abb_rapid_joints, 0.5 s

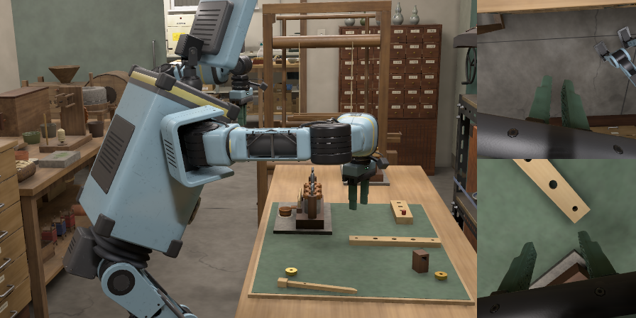R joints 125 53 -102 103 -86 84 -69, 510 -292 120, 0 0 -100, -89 -46 0, 54. L joints 153 67 -108 114 108 -98 0, 428 348 263, 0 0 -100, -73 -69 0, 14. Torso joints 401. Base. Camera -459 -1705 671, 38 89 -24, 92 -40 -3
T_ROB_R: MoveAbsJ [125.4,53.4,-101.8,102.6,-86.1,83.9,-68.8], vmax, fine, tool0;
T_ROB_R: g_MoveTo 53.6;
T_ROB_L: MoveAbsJ [152.7,66.8,-107.7,113.9,108.5,-98.4,-0.5], vmax, fine, tool0;
T_ROB_L: g_MoveTo 13.5;
Set_torso [401.1];
Set_base [0.0,0.0,0.0];

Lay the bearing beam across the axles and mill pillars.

T_ROB_R: MoveAbsJ [119.9,52.9,-101.9,88.3,-88.1,80.3,-103.8], vmax, fine, tool0;
T_ROB_R: g_MoveTo 58.7;
Set_base [0.0,0.1,0.0];
